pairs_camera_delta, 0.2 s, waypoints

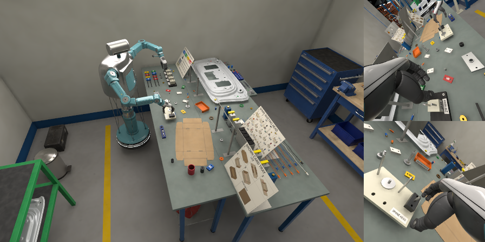R -140 -94 2052, 0 73 68, 97 -17 19, 65, tips 15 7 125, 23 86 125, 7 87 125. L -215 -632 2437, 0 73 69, -65 -53 55, 26, tips 15 -26 124, 24 -68 125, 6 -67 125. Base. Camera 1466, 0 -73 -69

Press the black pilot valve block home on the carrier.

R: position x=+0 y=+7 z=+6 grip=-1 thumb thumb_x=+0 thumb_y=+0 thumb_z=+0 index index_x=+0 index_y=+0 index_z=+0 middle middle_x=+0 middle_y=+0 middle_z=+0 | L: position x=+0 y=+0 z=+0 grip=+1 thumb thumb_x=+0 thumb_y=+0 thumb_z=+0 index index_x=+0 index_y=+0 index_z=+0 middle middle_x=+0 middle_y=+0 middle_z=+0 | base forward=+0 left=+0 turn_left=+0.0
